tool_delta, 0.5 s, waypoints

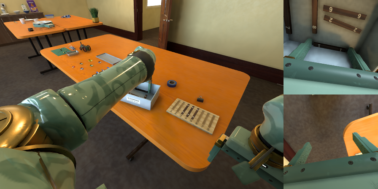R 224 337 110, 1 100 -1, -66 1 75, 110. L -3 460 624, -1 100 0, -91 -1 43, 95. Camera 1224, 0 63 78, 100 0 0

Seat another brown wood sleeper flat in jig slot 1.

R500500500499500500500 L502499506500500500500
